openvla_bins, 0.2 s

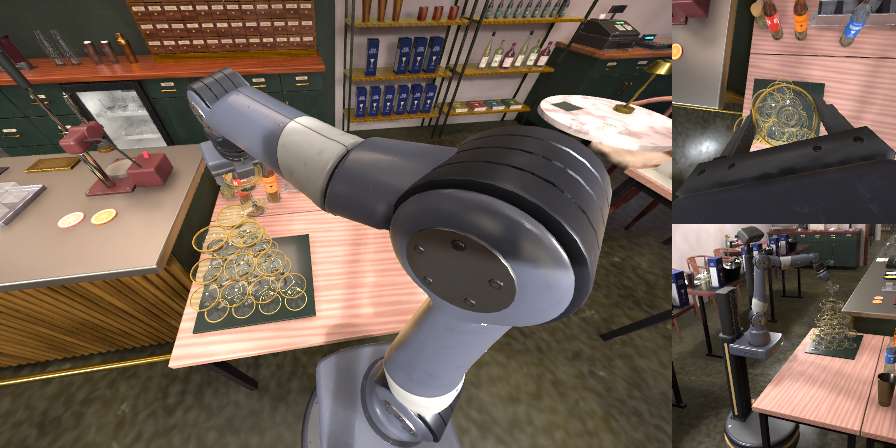R -209 -111 522, -27 23 94, 87 -37 34, 83. Base. Head -7 48. Camera 777, 0 -67 -74

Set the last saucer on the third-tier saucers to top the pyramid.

99 140 118 128 125 123 187 128 128 128 128 128
